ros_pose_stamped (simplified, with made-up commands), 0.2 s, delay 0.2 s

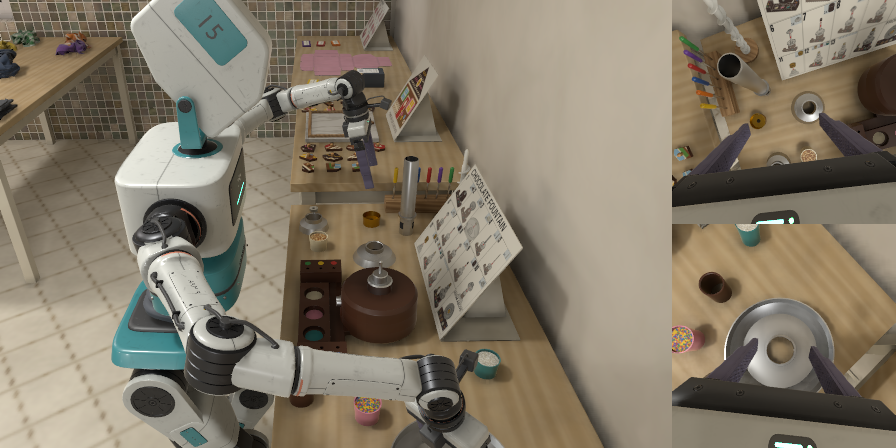R 555 -450 79, 27 23 -94, 66 -75 0, 95. L 459 355 234, 24 -1 -97, -14 -99 -3, 128. Base. Camera 336 -1056 910, 1 86 -51, 100 -2 0
right_pose: {position: {x: 0.5547, y: -0.4496, z: 0.0788}, orientation: {x: -0.922, y: -0.345, z: -0.167, w: 0.060}}
right_gripper: {position: 0.0950}
left_pose: {position: {x: 0.4586, y: 0.3551, z: 0.2338}, orientation: {x: -0.990, y: 0.074, z: -0.123, w: 0.006}}
left_gripper: {position: 0.1280}
base: {forward: 0.0000, left: 0.0000, turn_left: 0.000}

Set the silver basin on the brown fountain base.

right_pose: {position: {x: 0.5558, y: -0.4488, z: 0.0731}, orientation: {x: -0.922, y: -0.345, z: -0.168, w: 0.060}}
left_pose: {position: {x: 0.4587, y: 0.3552, z: 0.2337}, orientation: {x: -0.990, y: 0.074, z: -0.123, w: 0.006}}
base: {forward: -0.0001, left: 0.0000, turn_left: 0.000}
